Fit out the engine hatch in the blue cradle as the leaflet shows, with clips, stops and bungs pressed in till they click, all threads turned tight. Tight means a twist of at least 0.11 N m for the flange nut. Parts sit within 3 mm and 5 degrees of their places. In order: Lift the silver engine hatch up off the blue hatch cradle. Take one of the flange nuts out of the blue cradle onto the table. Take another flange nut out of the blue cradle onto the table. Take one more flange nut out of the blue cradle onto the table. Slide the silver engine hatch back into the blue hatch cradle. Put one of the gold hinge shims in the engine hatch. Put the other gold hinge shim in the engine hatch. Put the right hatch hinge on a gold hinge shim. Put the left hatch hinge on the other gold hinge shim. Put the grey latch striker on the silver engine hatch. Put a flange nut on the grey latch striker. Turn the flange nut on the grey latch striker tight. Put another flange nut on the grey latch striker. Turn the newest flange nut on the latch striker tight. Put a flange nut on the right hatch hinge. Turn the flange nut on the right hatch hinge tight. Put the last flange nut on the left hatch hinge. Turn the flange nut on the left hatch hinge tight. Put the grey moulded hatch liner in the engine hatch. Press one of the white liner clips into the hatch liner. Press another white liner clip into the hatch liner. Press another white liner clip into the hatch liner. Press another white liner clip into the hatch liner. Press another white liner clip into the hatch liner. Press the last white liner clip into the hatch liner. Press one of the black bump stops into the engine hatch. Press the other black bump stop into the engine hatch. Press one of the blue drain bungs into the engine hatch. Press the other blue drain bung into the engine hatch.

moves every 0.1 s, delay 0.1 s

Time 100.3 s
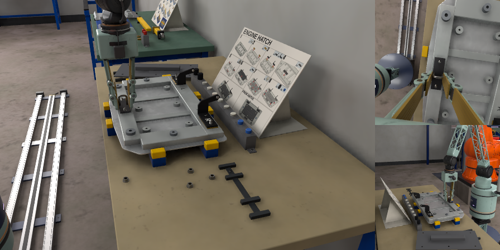C528 R445617510500600500596500528035e396432471

R500501500
hold
hold
R500501500500500500515
hold
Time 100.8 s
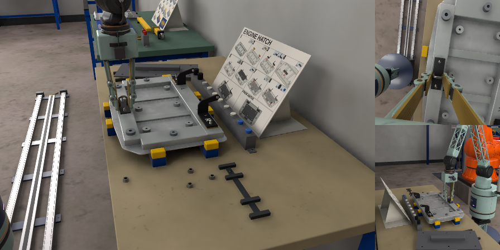C528 R445618510500600500596500528035e396432471

hold
hold
hold
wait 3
R500493500
R500483500500500500490
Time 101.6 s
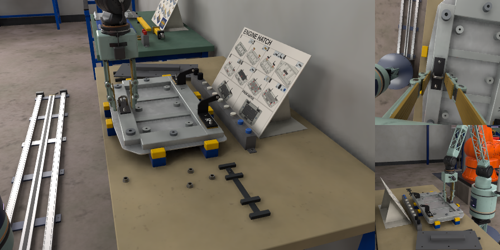C528 R445618510500600500596500528050e396433471

R500466500500500500478
R500454499
R501452493500497500500
R502458486500493500500
R505471474499488501500
